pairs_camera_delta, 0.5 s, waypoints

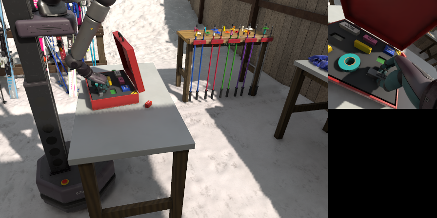R -355 -104 1322, -10 74 66, 94 -15 32, 15, tips 15 31 124, 24 61 125, 7 61 125, -10 42 56, -22 42 51. Base. Camera 1471, 3 -85 -52

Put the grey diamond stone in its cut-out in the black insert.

position x=+1 y=-2 z=-2 grip=+7 thumb thumb_x=+0 thumb_y=-5 thumb_z=+0 index index_x=+0 index_y=+5 index_z=+0 middle middle_x=+0 middle_y=+5 middle_z=+0 ring ring_x=+0 ring_y=+0 ring_z=+0 little little_x=+0 little_y=+0 little_z=+0 | base forward=+0 left=+0 turn_left=+0.0
